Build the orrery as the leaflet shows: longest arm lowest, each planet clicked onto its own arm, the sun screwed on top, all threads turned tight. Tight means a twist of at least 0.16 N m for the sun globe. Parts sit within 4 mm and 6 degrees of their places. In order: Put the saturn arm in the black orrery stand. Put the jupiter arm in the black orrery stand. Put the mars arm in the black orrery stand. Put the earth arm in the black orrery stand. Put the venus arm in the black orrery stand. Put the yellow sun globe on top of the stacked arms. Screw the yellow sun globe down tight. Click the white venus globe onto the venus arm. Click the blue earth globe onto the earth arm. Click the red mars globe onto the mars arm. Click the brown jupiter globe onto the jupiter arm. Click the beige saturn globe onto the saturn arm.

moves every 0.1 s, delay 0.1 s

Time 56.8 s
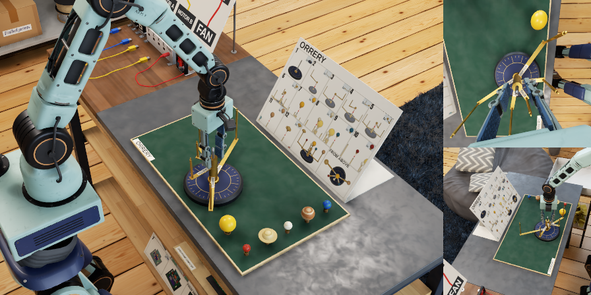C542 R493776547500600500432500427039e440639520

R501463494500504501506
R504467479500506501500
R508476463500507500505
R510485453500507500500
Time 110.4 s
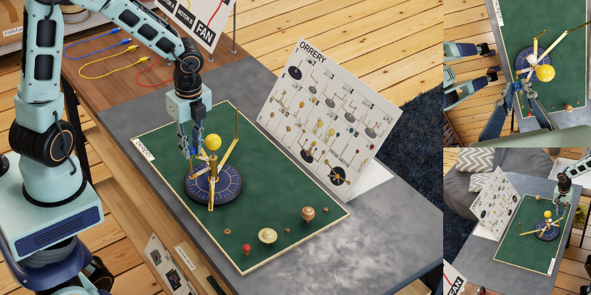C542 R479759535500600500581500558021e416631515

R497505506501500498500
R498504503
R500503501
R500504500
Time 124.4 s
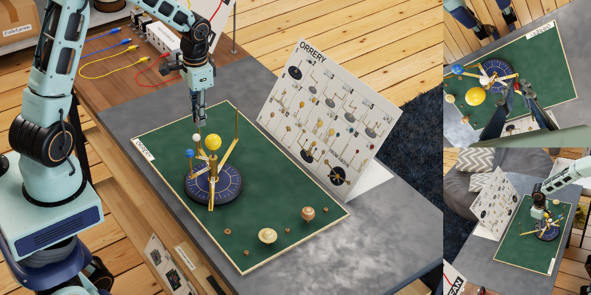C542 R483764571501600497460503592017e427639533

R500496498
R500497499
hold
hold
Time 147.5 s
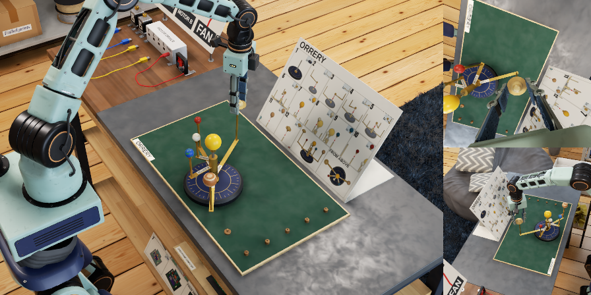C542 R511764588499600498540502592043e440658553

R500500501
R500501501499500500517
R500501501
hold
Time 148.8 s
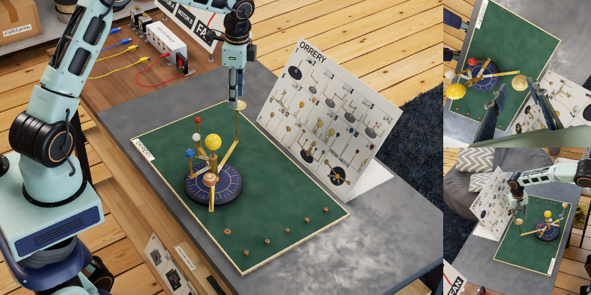C542 R506756585500600498517502599049e437652548

R478498486500483501500
R477499484500483500496
R476499484501483500500
R476499484501483500496
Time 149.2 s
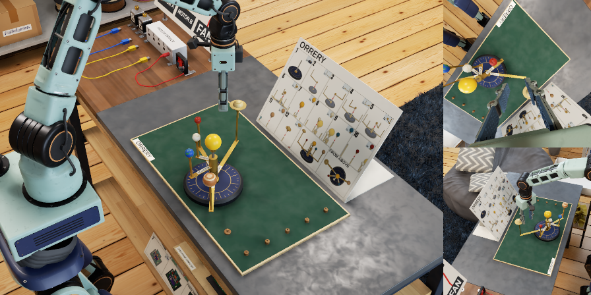C542 R497756579500600500494500600043e431644540

R477499484500483500500
R476499485500483501496
R476499485500482501500
R479501485499484500500
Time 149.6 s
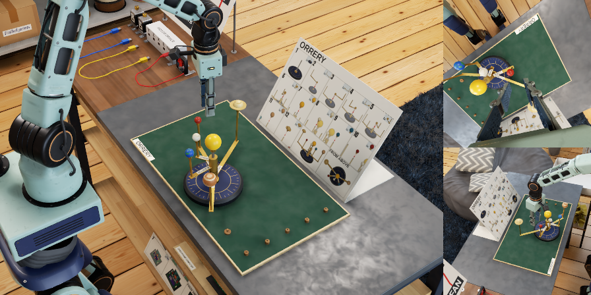C542 R485755572500600501465500594034e425638531

R486509490499490500500
R492516496500495501500
R498518498
R500516499
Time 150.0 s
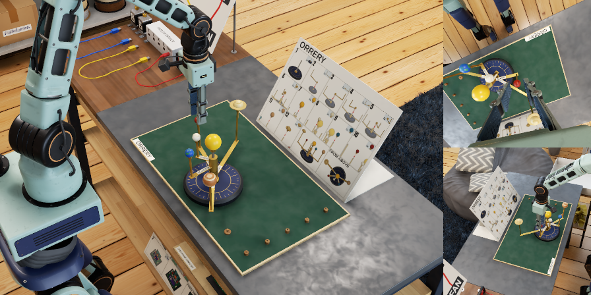C542 R483762569500600500458500591034e425637531

R500509500
hold
hold
R500500500500500500466
hold
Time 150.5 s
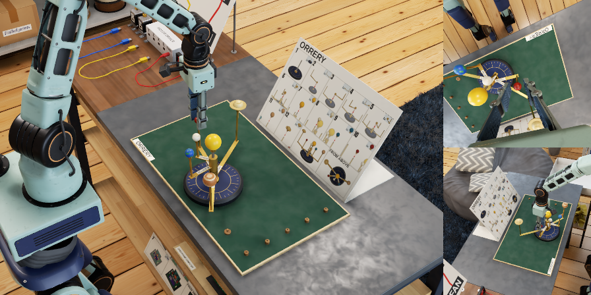C542 R482763570500600500459500591034e426638532

hold
hold
hold
hold
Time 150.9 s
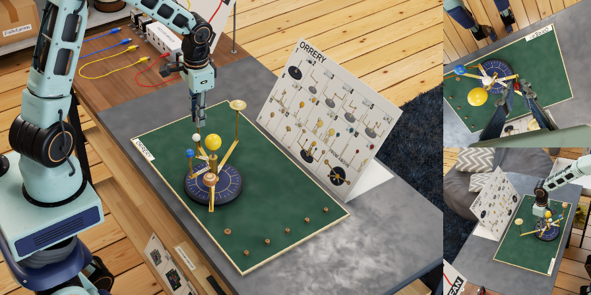C542 R483763570500600500458500591017e426638532

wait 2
R500501499
R500501499501500500500
R501501498501500501500
R501502498501500501500
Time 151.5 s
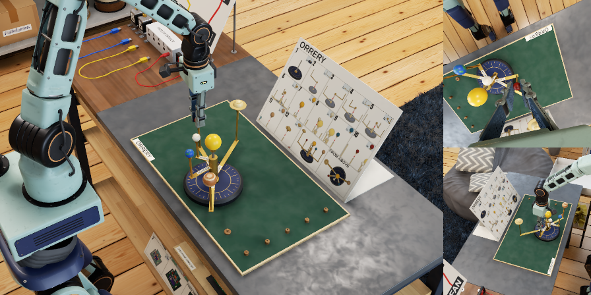C542 R483763569500600501458499591017e426638531

hold
hold
R500501500499500500500
R499500501498500499517
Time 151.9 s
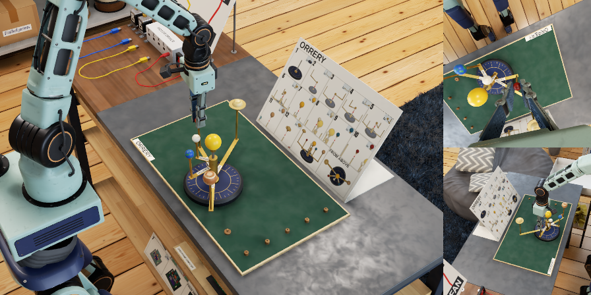C542 R483763569499600501458499591017e426638531

hold
hold
hold
hold
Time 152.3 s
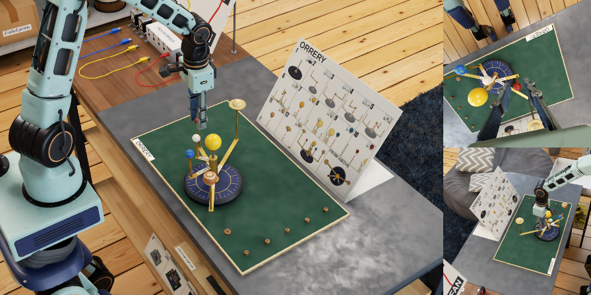C542 R482763569500600500459500591034e426638532

hold
R500494500
R500486500
R499476500
R497468498
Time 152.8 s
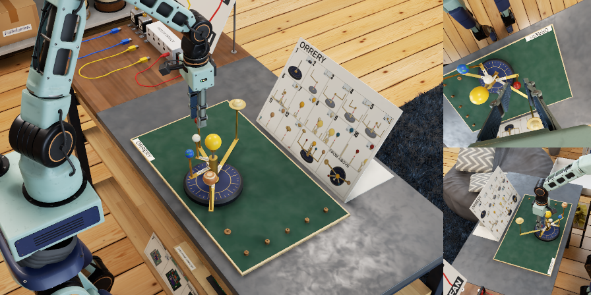C542 R482759569500600500458500591034e423636529

R493464494
R488465489
R484468485
R482472484
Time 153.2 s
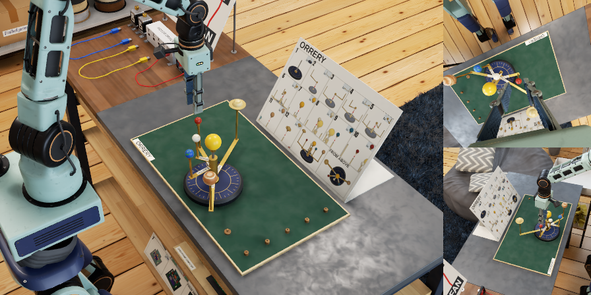C542 R479744566501600500458500591034e416631518

R485479488
R490486492
R496494496
hold
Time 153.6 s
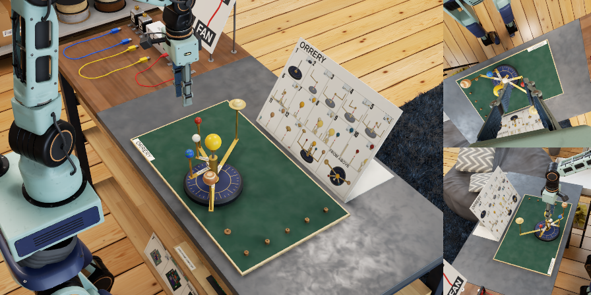C542 R473736561501600500458500591034e411629510

hold
hold
hold
hold
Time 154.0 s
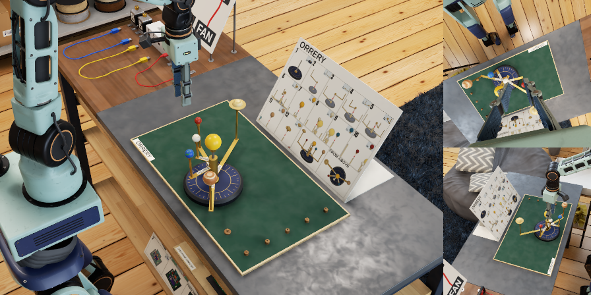C542 R473736561500600500458500591034e411629511

hold
hold
hold
hold
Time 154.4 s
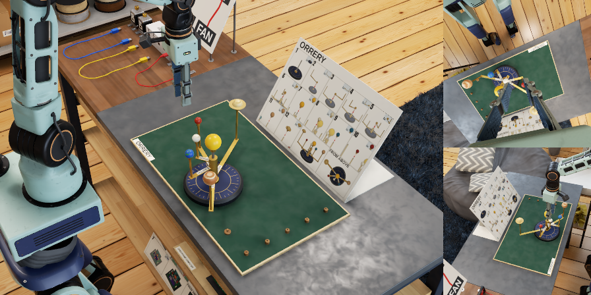C542 R473736561500600500458500591034e411629511

hold
hold
hold
hold
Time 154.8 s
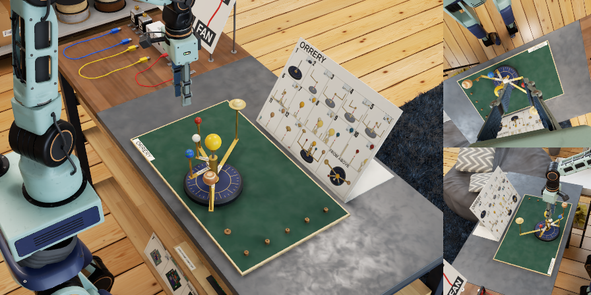C542 R473736561500600500458500591034e411629511

done
